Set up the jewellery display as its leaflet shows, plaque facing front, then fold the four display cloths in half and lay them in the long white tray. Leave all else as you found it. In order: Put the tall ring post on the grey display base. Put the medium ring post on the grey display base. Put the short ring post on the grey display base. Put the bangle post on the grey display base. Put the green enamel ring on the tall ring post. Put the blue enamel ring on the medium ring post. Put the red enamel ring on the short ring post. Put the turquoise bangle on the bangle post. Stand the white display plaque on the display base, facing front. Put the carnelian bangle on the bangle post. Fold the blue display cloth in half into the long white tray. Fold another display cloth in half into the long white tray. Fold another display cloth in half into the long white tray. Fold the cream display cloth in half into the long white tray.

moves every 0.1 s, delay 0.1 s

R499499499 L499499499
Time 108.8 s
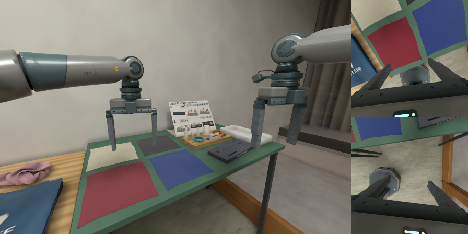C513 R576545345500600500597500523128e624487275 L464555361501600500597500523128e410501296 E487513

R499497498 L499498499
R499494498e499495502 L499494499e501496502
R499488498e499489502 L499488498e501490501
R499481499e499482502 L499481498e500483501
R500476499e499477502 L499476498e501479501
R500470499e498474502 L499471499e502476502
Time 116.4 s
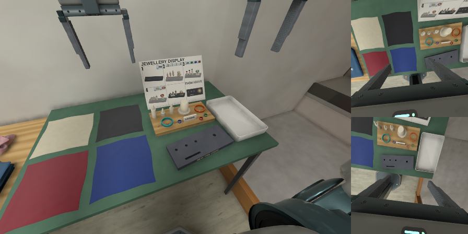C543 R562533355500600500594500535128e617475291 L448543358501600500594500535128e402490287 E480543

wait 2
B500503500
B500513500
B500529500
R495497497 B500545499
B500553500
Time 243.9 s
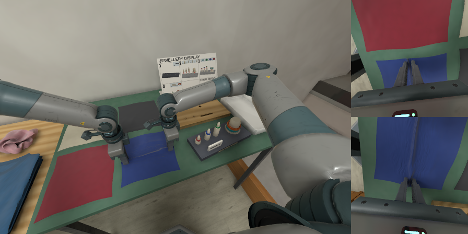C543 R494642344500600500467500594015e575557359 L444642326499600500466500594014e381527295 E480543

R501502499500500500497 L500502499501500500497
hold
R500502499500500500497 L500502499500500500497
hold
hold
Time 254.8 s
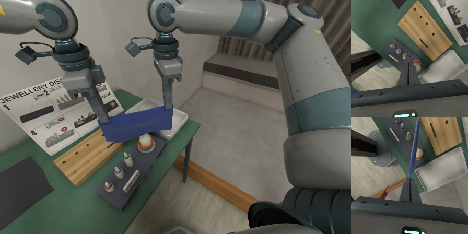C543 R494576343500600500467500594003e577519352 L444576325500600500466500594003e380493272 E480543

B504496488
B504496489
B503497490
B502497492
B502498494
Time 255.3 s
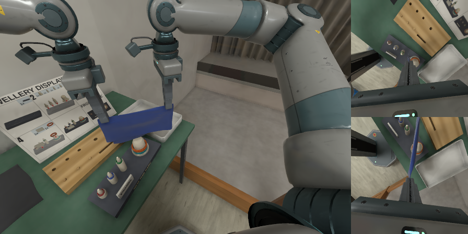C543 R494576343500600500467500594003e577519352 L444576325500600500466500594003e379493271 E480543

L500499498 B501499496
B501499497
hold
hold
hold
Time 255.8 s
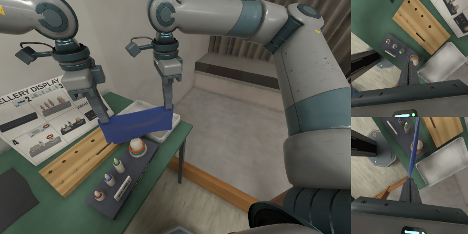C543 R494576343500600500467500594003e577519352 L444576325500600500466500594003e380493272 E480543

hold
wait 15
E501500
E515500
E542500
E575500
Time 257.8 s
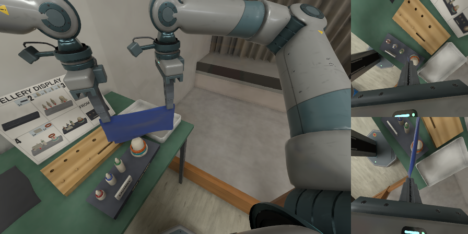C543 R499576344500600500471500596003e583519348 L449576328500600500471500596003e382493278 E483543

E597500
E598500
E576500
hold
hold
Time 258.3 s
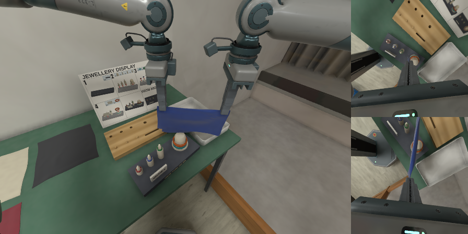C543 R545576335500600500512500599003e624519306 L493576341500600500511500599003e411493321 E506543

hold
hold
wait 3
E493498
E473493
E442485
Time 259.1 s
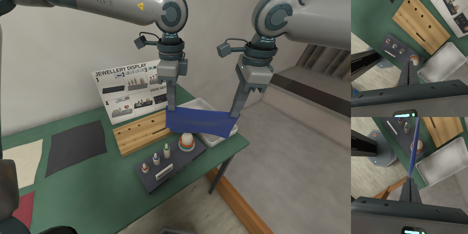C543 R548576333500600500515500599003e626519302 L496576341500600500514500599003e414493324 E508543

E407476
E377468
E357463
E349460
E353462
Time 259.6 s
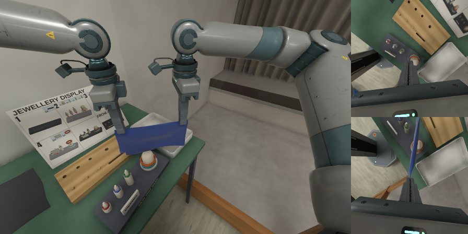C536 R498579342500600500470500595003e582522348 L448578326500600500470500595003e381495275 E482536

E370466
E399474
E435483
hold
hold
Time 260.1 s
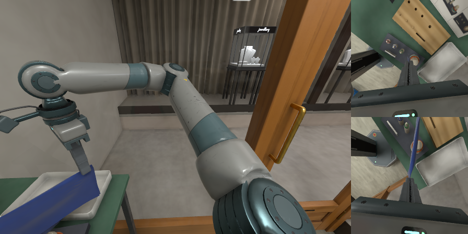C526 R429583316500600500418500557003e491526372 L399582273500600500418500557003e377499192 E444526

hold
hold
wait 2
E501500
E512503
E537510
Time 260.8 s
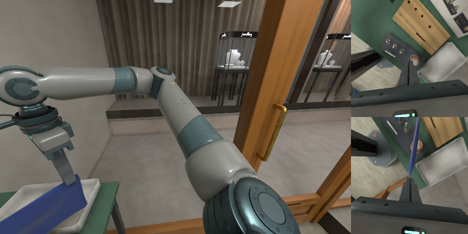C526 R426583314500600500417500555003e488526371 L397582270500600500416500555003e378499188 E443526

E570519
E604528
E630535
E646539
E649540
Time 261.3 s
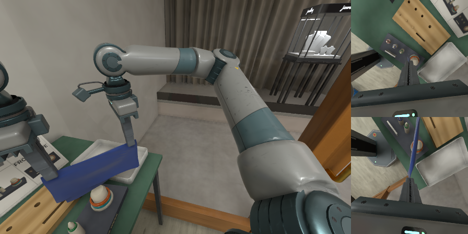C534 R479580340500600500455500589003e560523360 L432579316500600500454500589003e375496255 E472534

E639537
E617531
E584522
hold
hold
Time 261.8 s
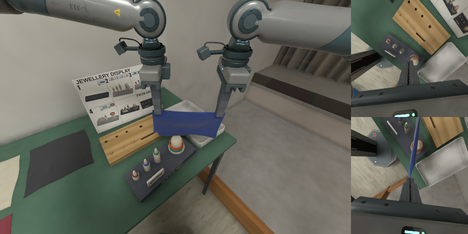C542 R541576336500600500508500600003e621519310 L489576340500600500508500600003e408493318 E504542

hold
hold
hold
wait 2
B499501497
B497503487
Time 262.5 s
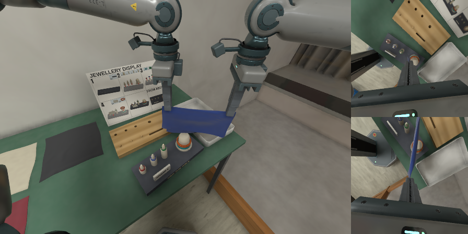C543 R546576334500600500513500599003e625519304 L494576341500600500512500599003e412493322 E507543

B494506470
B492510452
B489513439
B488515432
B487515431
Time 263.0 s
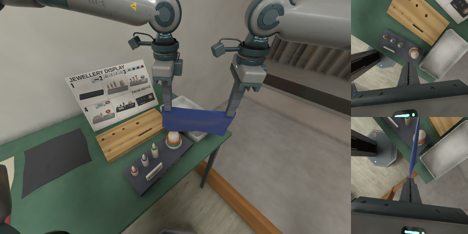C543 R546576334500600500513500599003e624519304 L494576340500600500512500599003e412493322 E507543

B488514436
B490512446
B493508460
B496504478
hold
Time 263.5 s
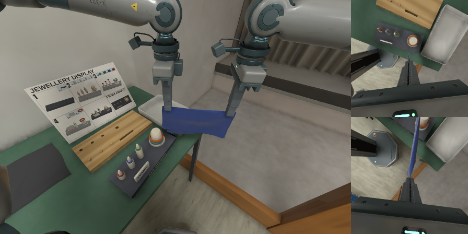C543 R546576334500600500513500599003e624519306 L494576341500600500512500599003e412493322 E507543

hold
hold
hold
hold
hold
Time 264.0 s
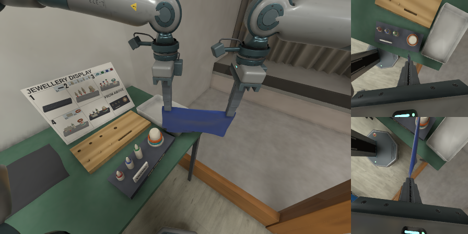C543 R546576334500600500513500599003e625519304 L494576341500600500512500599003e412493322 E507543

hold
hold
hold
hold
hold
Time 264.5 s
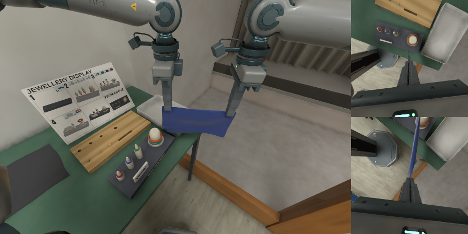C543 R546576334500600500513500599003e625519304 L494576341500600500512500599003e412493322 E507543

hold
hold
hold
hold
hold
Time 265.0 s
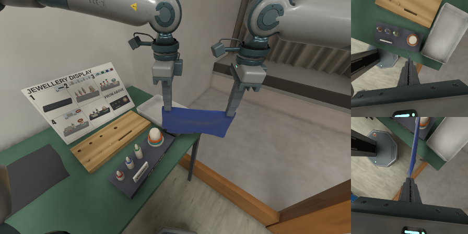C543 R546576334500600500513500599003e625519304 L494576341500600500512500599003e412493322 E507543

hold
hold
hold
hold
hold
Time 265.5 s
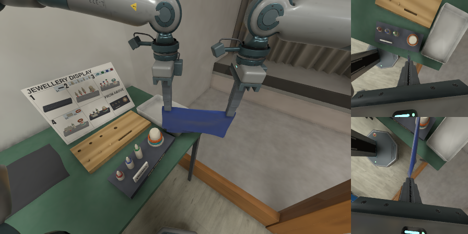C543 R546576334500600500513500599003e625519304 L494576341500600500512500599003e412493322 E507543

hold
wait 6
R498499503501501500500 L498500505501501500500
R495499508501503499500 L495500513501503500500
R490499517502505499500 L491500526502505499500
R486500525503507498500 L488500537503507499500
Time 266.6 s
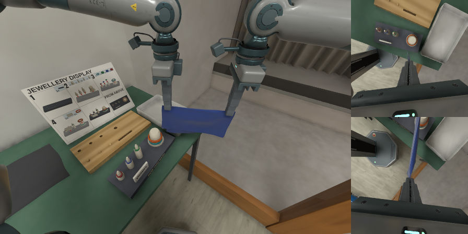C543 R545576336501600501515499599003e622519306 L493576343500600500514500599003e411494323 E507543

R483500530505508498500 L485500545505508498500
R482499532505509498500 L485501548505508498500e491515506
R482499532506509498500 L485500548506509498500
R482498532505509498500 L486500548506509499500
R482499532505509498500 L486499548506509499500
